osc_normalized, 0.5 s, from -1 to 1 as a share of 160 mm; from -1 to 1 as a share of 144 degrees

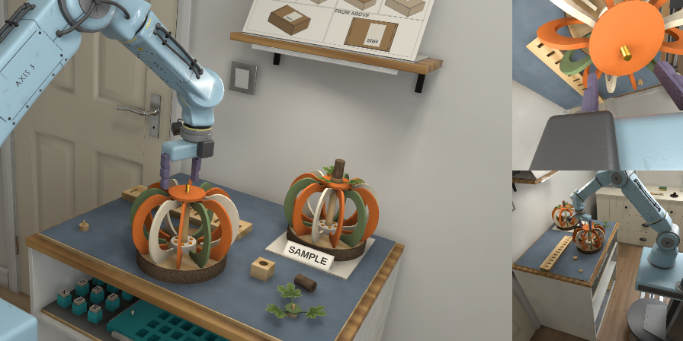R 614 -85 198, 0 1 -100, -97 25 0, 72. Base. Camera -264 -664 610, 85 41 -34, 47 -87 12

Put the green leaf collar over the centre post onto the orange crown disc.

[-0.091, -0.554, 0.224, 0.000, 0.000, 0.029, 0.03, 0.000, 0.000, 0.000]
